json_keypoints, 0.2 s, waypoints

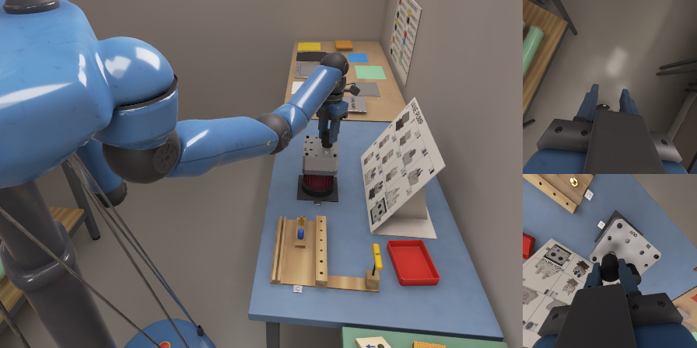R 704 -35 1052, 0 0 -100, -5 100 0, 32. L 243 522 1004, 21 39 -90, 88 -47 0, 41. Base. Camera -71 -723 1650, 48 65 -59, 79 -61 -3
{"right": {"points": [704.4, -34.9, 1171.8, 705.6, -60.9, 1051.9, 703.0, -9.4, 1051.8]}, "left": {"points": [218.4, 475.2, 1111.5, 269.8, 507.6, 1003.7, 216.2, 536.1, 1003.8]}, "base": [0.0, 0.0, 0.000]}

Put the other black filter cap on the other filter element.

{"right": {"points": [704.5, -34.9, 1161.5, 705.0, -45.0, 1041.5, 704.0, -25.1, 1041.5]}, "left": {"points": [218.6, 475.6, 1111.8, 270.4, 507.5, 1004.0, 216.8, 536.1, 1003.8]}}
